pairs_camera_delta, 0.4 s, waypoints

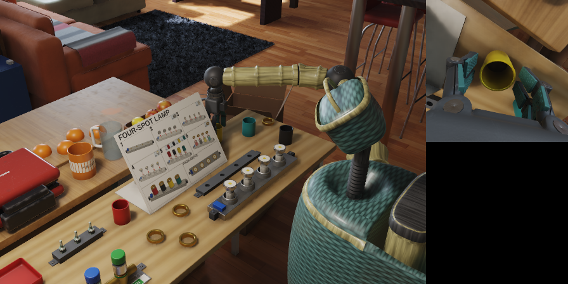R 11 -62 2062, 2 84 54, 46 -49 75, 76. Base. Camera 1120, -1 -84 -54

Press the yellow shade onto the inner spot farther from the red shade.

position x=+0 y=+0 z=+1 grip=-59 | base forward=+0 left=+0 turn_left=+0.0
